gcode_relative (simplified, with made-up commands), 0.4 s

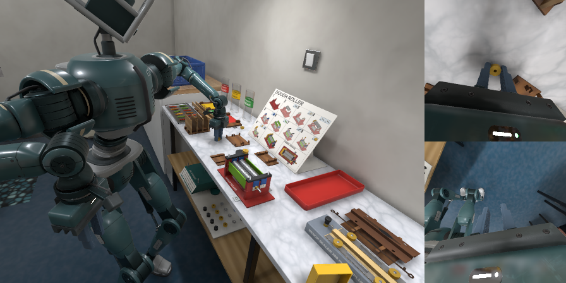R 270 -346 174, 0 1 -100, 26 -96 -1, 25. L 215 491 14, 0 0 -100, 30 95 0, 22. Base. Camera 623 -551 597, -34 81 -48, 91 41 4

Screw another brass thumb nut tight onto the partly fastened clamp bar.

T2 G91 G1 X-0.1 Y0.0 Z14.0 A0.0 B0.0 C0.0 S0.0
